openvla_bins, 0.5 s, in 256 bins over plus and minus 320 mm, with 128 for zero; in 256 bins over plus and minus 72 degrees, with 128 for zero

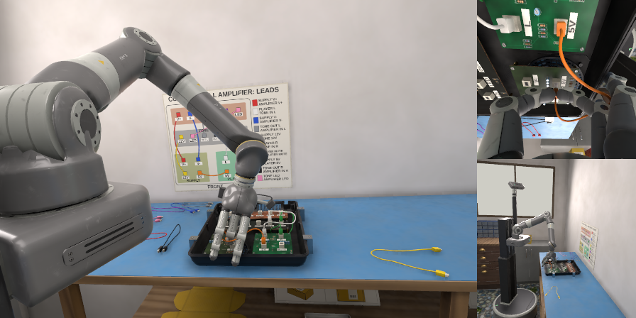R -23 241 794, -21 96 21, -13 18 -97, 1, tips 0 -14 159, 30 94 176, 0 10 161, -30 94 177. Base. Camera 437, -8 -98 -19

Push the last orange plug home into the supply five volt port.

128 123 127 129 126 136 0 128 128 128 128 128 128 128 128 128 128 128 128 128 128 128
